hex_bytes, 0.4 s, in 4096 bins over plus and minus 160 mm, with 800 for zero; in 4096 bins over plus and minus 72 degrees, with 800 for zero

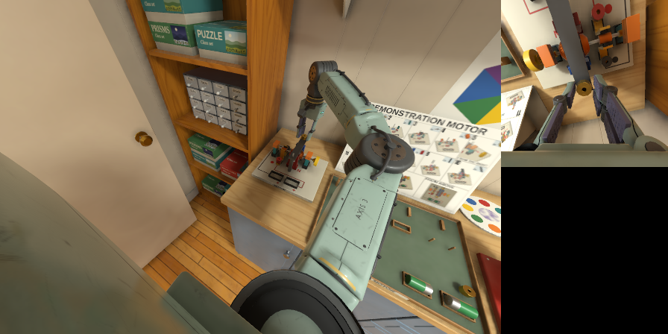R 238 428 609, 0 100 0, -68 0 74, 30. Base. Camera 562, 0 72 69, 100 0 0

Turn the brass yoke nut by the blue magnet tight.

8007FF7FC7FF8042B7BEF800800800
